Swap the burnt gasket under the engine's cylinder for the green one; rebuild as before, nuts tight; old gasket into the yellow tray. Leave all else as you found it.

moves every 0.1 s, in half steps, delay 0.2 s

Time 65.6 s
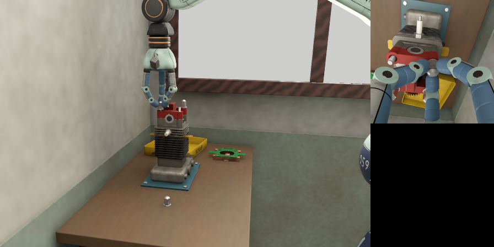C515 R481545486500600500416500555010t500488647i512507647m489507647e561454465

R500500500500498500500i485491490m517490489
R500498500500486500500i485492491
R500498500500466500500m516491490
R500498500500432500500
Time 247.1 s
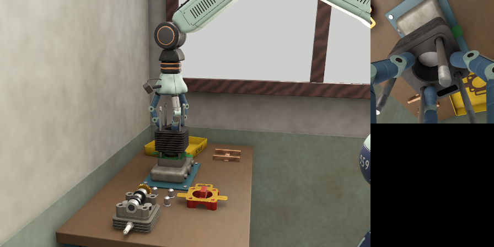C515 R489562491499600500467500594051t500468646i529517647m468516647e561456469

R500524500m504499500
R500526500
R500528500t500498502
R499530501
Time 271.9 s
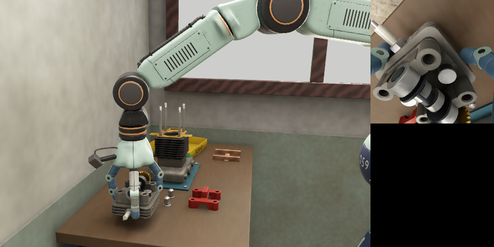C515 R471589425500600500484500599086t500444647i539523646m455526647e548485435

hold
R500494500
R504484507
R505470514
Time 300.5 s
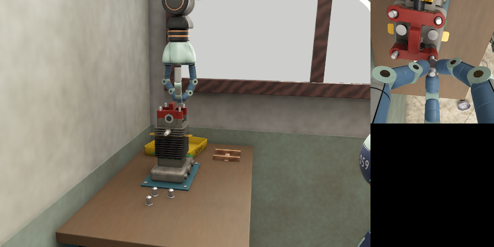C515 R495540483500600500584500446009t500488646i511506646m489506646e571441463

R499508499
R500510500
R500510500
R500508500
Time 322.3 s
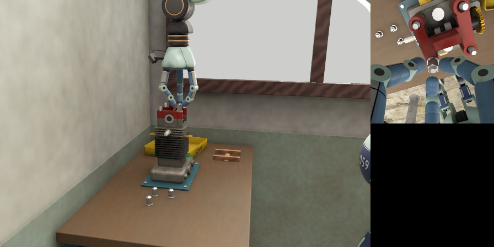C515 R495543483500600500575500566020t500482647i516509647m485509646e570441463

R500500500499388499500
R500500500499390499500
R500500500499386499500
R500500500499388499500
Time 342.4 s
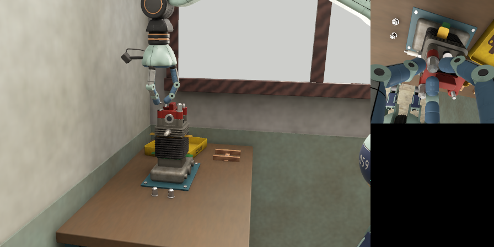C515 R481542486500600500520500598020t500482646i516509647m485509647e561454465

R500500500497388500500
R500500500497388500500
R500500500500388500500
R500500500500386500500
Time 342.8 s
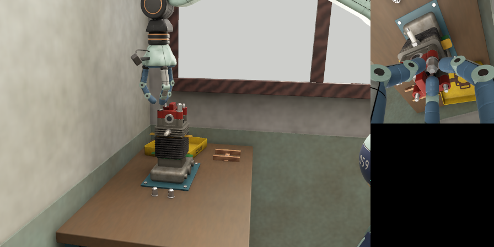C515 R481542486500600500441500581020t500482646i516509647m485509647e561454465

R500500500499388499500
R500500500499390499500
R500500500499388499500
R500500500499388499500
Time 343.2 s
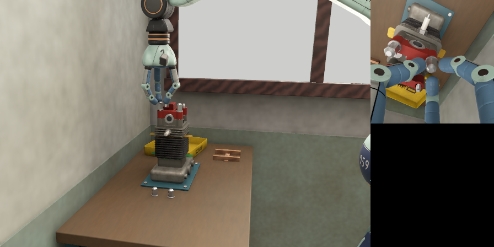C515 R481542486500600500400500508020t500482646i516509647m485509647e561454465

R500500500499388499500
R500500500500390500500
R500500500500388500500
R500502500499386499500
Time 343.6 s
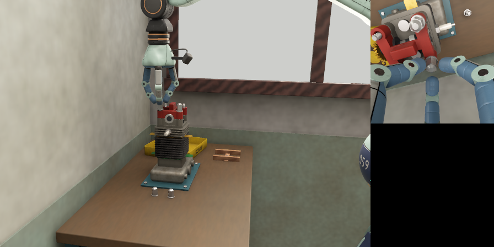C515 R481542486500600500428500431020t500482646i516509647m485509647e561454465

R500506500499386499500
R500508500499388499500
R500510500499390499500
R500510500500416500500
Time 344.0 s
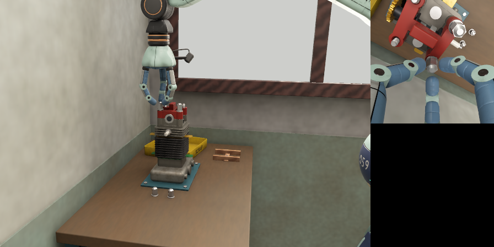C515 R481543486500600500506500400020t500482646i516509647m485509647e561454465

R500506500500458500500
hold
R500500500500498500500
hold
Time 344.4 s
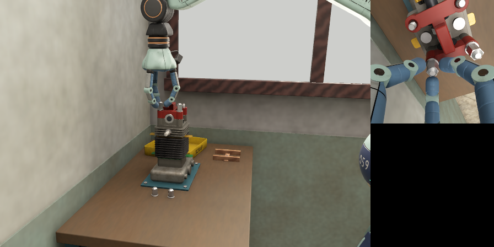C515 R481545486500600500543500410020t500482646i516509647m485509647e561455465

hold
Rt500505500i496498500m505497500
hold
Rt500505500i496497500m505497500
Ri495497500m505497500
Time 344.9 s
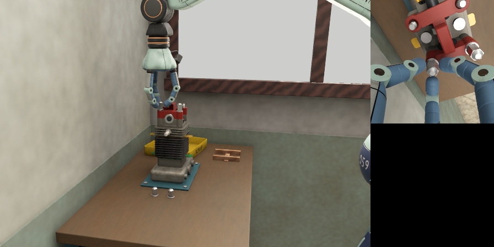C515 R481545486500600500544500410016t500484647i514508647m486508647e561455465

Rt500501499i499499499m502499499
Rt500506497i493496496m508496495
Rt500511494i487493491m513492491
Rt500514493i483491489m517490489
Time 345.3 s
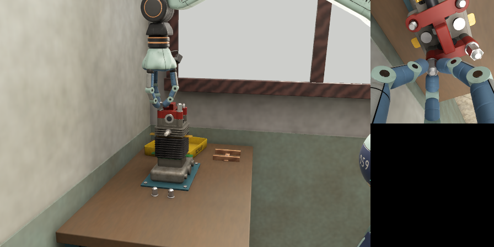C515 R481545486500600500544500410011t500486647i512507647m489506647e561455465

R500500500500510500500i484491490m516491490
R500498500500528500500t500512494
R500498500501556501500
R500498500501588501500
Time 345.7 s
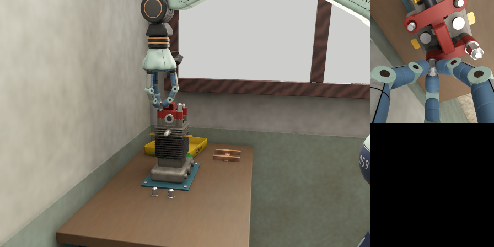C515 R481545486500600500535500406008t500488646i511507646m490506646e561455465

R500498500501604501500
R500498500500610500500
R500498500500610500500
R500500500501608501500
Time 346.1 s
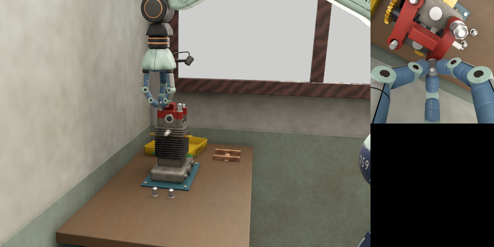C515 R481545486500600500462500408008t500488646i511507646m490506646e561455465

R501498499501610501500
R500498497501610501500
R499500499501612501500
R499498499500610500500
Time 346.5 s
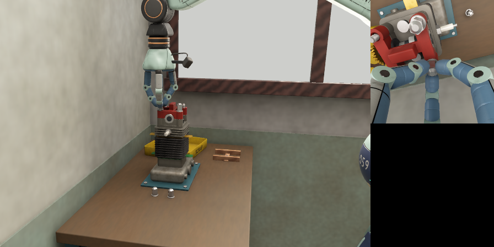C515 R481545486500600500406500466008t500488646i511507646m490505646e561454465

R499498499500612500500
R499500499501612501500i486491491
R500498497501612501500
R499498499501612501500
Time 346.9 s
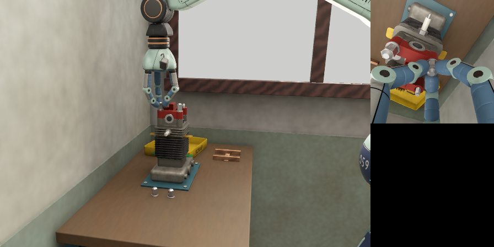C515 R481545486500600500412500548008t500488646i511506646m490505646e561455465

R499500499501610501500
R497498497501608501500
R497498497501612501500
R499500499501610501500
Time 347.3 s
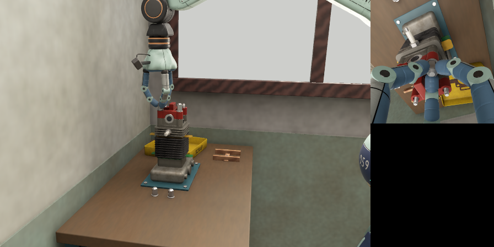C515 R481545486500600500478500598008t500488646i510507646m490505647e561455465

R497500500501610501500
R497498500501608501500i487490492
R497498500501610501500
R497500500501612501500
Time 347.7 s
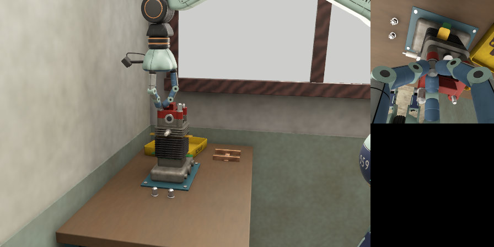C515 R481545486500600500558500581008t500488646i511507646m490506647e561455465

R497500500501610501500
R497498500501612501500
R499500501501586501500
R499500501500540500500i486489491
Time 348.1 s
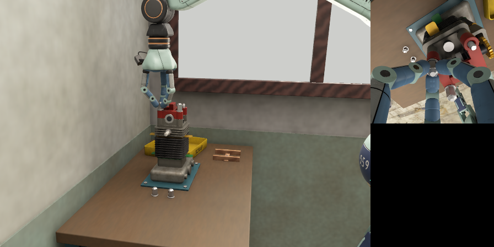C515 R481545486500600500599500510008t500488646i511507646m490506646e561454465

hold
hold
Rt500509495i489492493m512492492
Rt500503499i496497498m504497498
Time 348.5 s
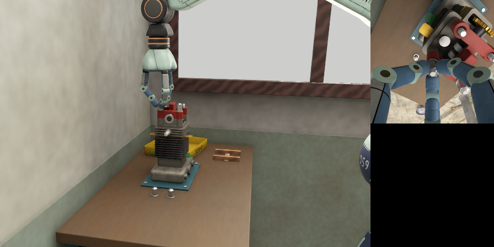C515 R481545486500600500600500492009t500488646i511507646m490506647e561455465

Rt500499500i501501500m499501500
Rt500497500i503501500m497502500
R500500500t500496500i504502500m497502500
R500500500
Ri501501500m497501500
Rt500499500
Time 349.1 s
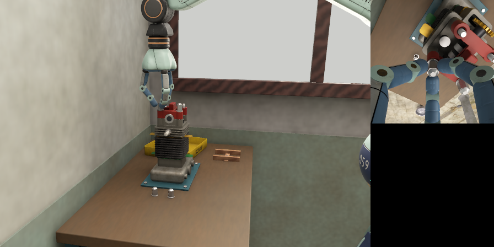C515 R481545486500600500600500492017t500484646i515509647m486508647e561455465

R500500500500498500500t500499500
R500498500500486500500t500499500i500499500
R500494500500468500500t500499500
R500490500500434500500
R500488500500404500500
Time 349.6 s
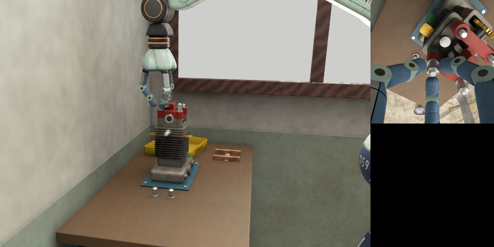C515 R481545486500600500600500500019t500483646i515509646m485509647e561454465

R500492500499392499500
R500498500499386499500
R500500500499390499500
R500500500500390500500
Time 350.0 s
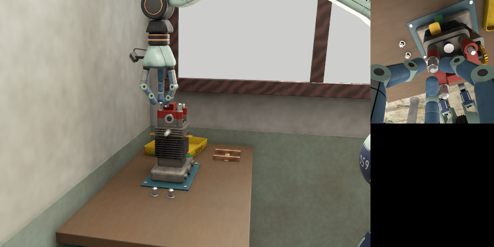C515 R481543486500600500575500566019t500482646i515509646m485509647e561454465

R500500500499388501500
R500500500499390499500
R500500500499388499500
R500500500499390499500
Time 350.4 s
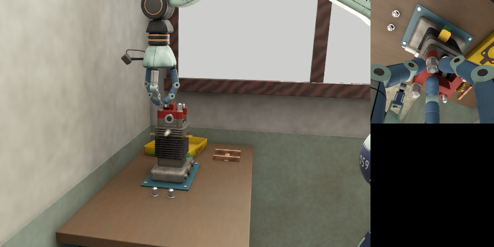C515 R481543486500600500500500600019t500482646i515509646m485509647e561454465

R500498500499390499500
R500500500499386499500
R500500500499388499500
R500500500499388499500
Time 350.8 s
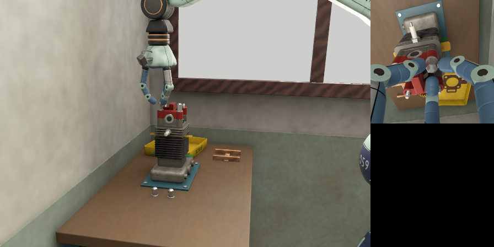C515 R481543486500600500425500566019t500482646i515509646m485509647e561454465

R500500500499390499500
R500500500499388501500
R500500500499388501500
R500500500499388499500
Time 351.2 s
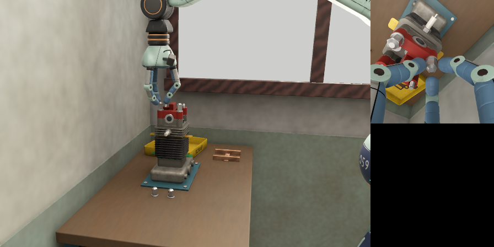C515 R481543486500600500401500487019t500482646i515509646m485509647e561454465

R500500500499390499500
R500502500500388500500
R500502500500388500500
R500506500499388499500
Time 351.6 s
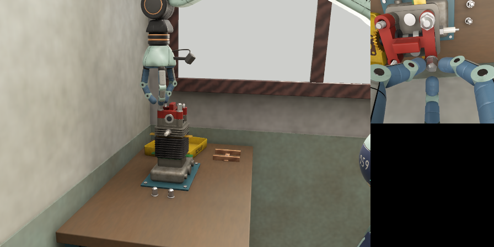C515 R481543486500600500445500417019t500482646i515509646m485509647e561454465

R500510500499388499500
R500510500500396500500
R500506500500436500500
R500502500500478500500
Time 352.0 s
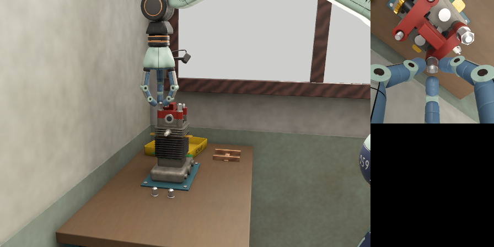C515 R481544486500600500526500403019t500482646i515509646m485509647e561454465

hold
hold
Rt500504500i496498500m505497500
hold
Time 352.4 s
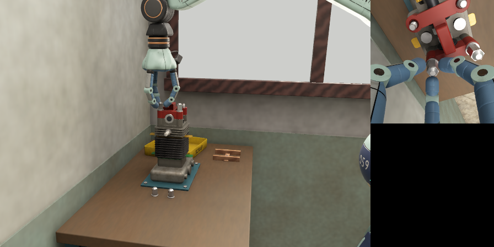C515 R481545486500600500544500410019t500482646i515509646m485509647e561455465

Rt500504500i496498500m505497500
Rt500504501i499500500m505497500
Rt500504500m501499499
Rt500507496i490494494m510494494
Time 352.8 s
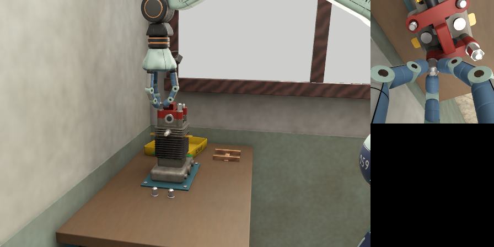C515 R481545486500600500544500410012t500486647i513507647m489506647e561454465

Rt500513491i480488487m519489486
Rt500513492i480488487m520489487
R500500500500504500500i481489488
R500498500500520500500m518490488
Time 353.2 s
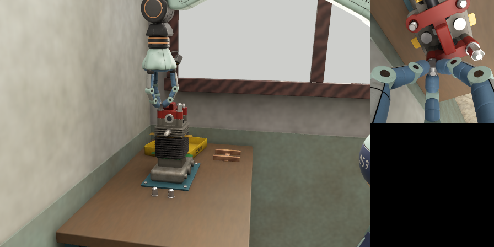C515 R481545486500600500543500410008t500488646i511506646m490505646e561455465

R500498500500540500500
R500498500501570501500t500513493
R500498500501598501500
R500498500500608500500t500515491i479489486m520489486
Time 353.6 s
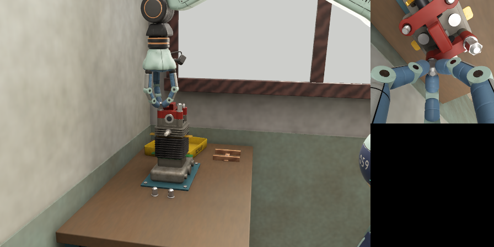C515 R481545486500600500513500401008t500488646i511506646m490505646e561454465

R500498500500610500500t500517490i477487484m523487484
R500498500501612501500t500519489i475486482m525486482
R501498499501612501500
R500498497500612500500
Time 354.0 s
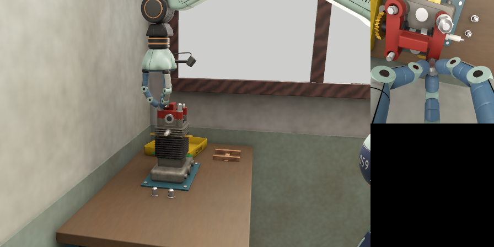C515 R481545486500600500436500423008t500488646i511506646m491505646e561454465

R499498499500610500500
R499498499501612501500
R500498497501610501500
R500498497500610500500
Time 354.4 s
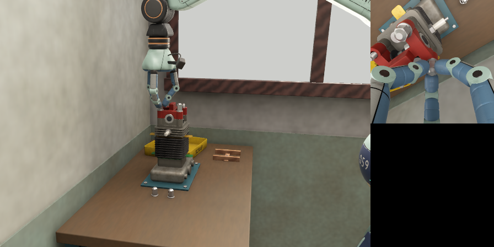C515 R481545486500600500400500498007t500488646i511506646m490505646e561454465

R499498499500612500500
R499498499501610501500
R499498499501610501500
R497498497501612501500
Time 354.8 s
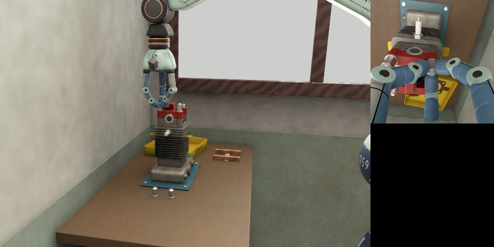C515 R481545486500600500431500573007t500488646i510506646m490505646e561454465

R497498497500610500500
R499498499501612501500t500519488i477486483m526487481
R499500499501612501500
R499498499501608501500
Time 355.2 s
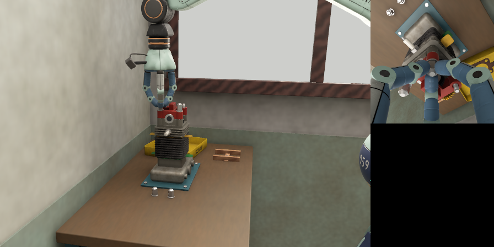C515 R481545486500600500510500599007t500488646i510506646m490505646e561454465

R497498500501610501500
R497498500501612501500
R497498500501610501500
R497498500501612501500
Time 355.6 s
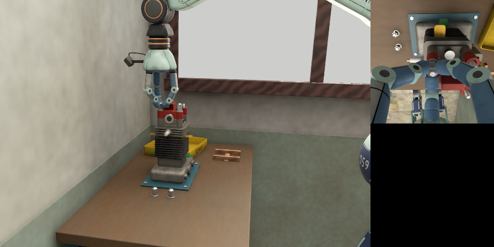C515 R481545486500600500580500560007t500489645i510507646m490505646e561455465

R497498500501604501500
R499498501501564501500
hold
R500498500500502500500
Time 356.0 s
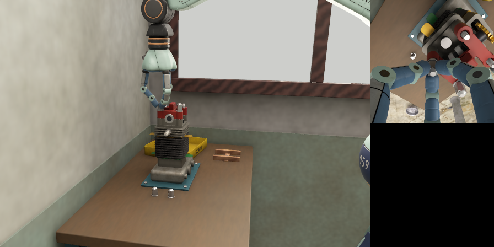C515 R481545486500600500600500494007t500489645i510507646m490505646e561454465

R500498500500500500500
hold
Rt500514492i482488488m521490486
Rt500505498i493496497m507496496
Rt500499500i501500500m499500500
Rt500497500i502502500m497502500
Rt500497499i503502499
hold
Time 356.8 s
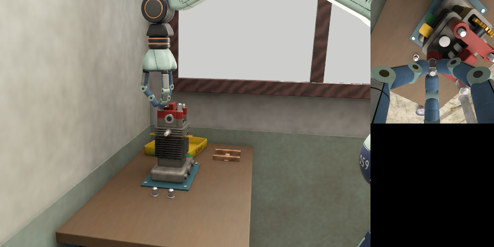C515 R481545486500600500600500492012t500486646i512508647m488506647e561454465

Rt500499500
Rt500499501m497502500
R500500500500498500500t500498501i501500501
R500498500500486500500
R500496500500470500500
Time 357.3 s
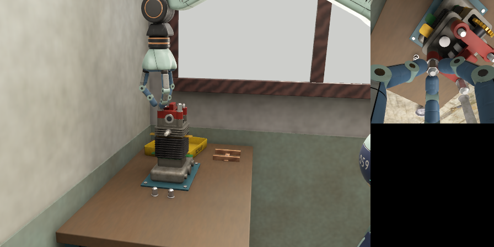C515 R481545486500600500600500493017t500484646i514509646m486508647e561454465

R500492500499440499500
R500488500499412499500
R499492501500400500500
R500498500500396500500t500499501
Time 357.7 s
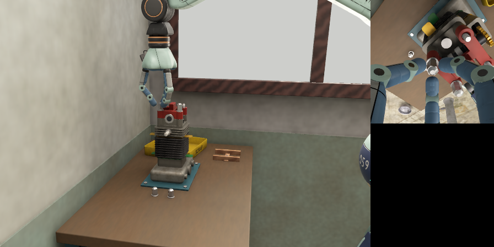C515 R481544486500600500596500527019t500483646i515509647m484509647e561454465

R500500500499396499500
R500500500499396499500
R500504500499396499500
R500506500499396499500
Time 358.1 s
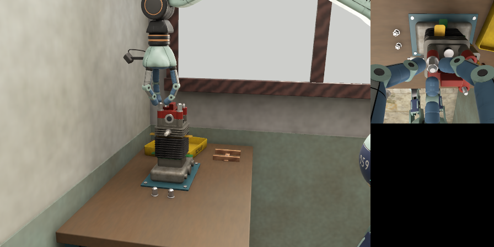C515 R481543486500600500549500587020t500482647i515509647m484509647e561454465

R500508500497396500500
R500510500497404500500
R500506500500440500500
R500502500
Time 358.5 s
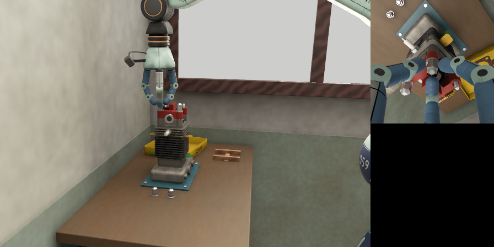C515 R481544486500600500473500596020t500482647i515509647m484509647e561454465

hold
hold
Rt500506500i496497500m504497500
hold
Rt500506500i495497500m504497500
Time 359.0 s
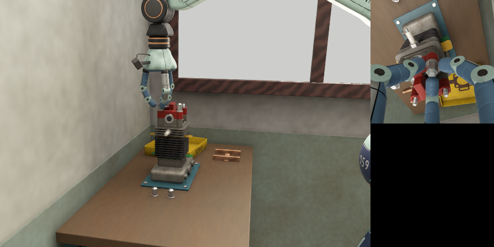C515 R481545486500600500457500590020t500482647i515509647m484509647e561454465

Rt500506500i495497500m505498500
Rt500501499i495497499m501500499
Rt500509495i490494494m510494494
Rt500517490i481489486m520488486
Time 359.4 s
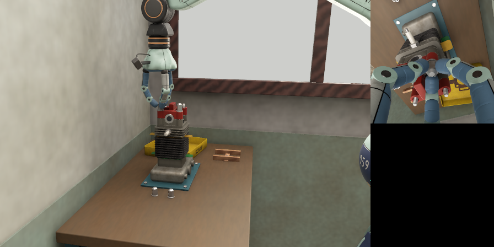C515 R481545486500600500457500590011t500487648i511506648m488507648e561454465

Ri480489485
R500500500500508500500i482490487m519489488
R500500500500524500500i482490488
R500498500500548500500
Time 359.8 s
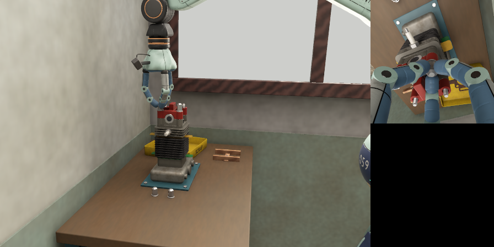C515 R481545486500600500458500591008t500488647i510505646m489506646e561455465

R500498500500574500500
R500500500501592501500t500516491i481489487m520488487
R500500500501596501500t500518490i479488485m522487485
R500498500501594501500t500520488i477486482m524485482
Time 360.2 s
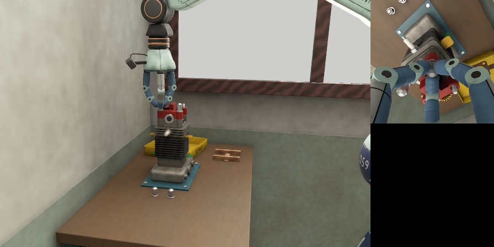C515 R481545486500600500501500600008t500489647i510506646m489506646e561455465

R500498500500594500500t500521487i475486481m525485481
R500498500500574500500
R500498500500536500500
Rt500518490i478487484m522486484
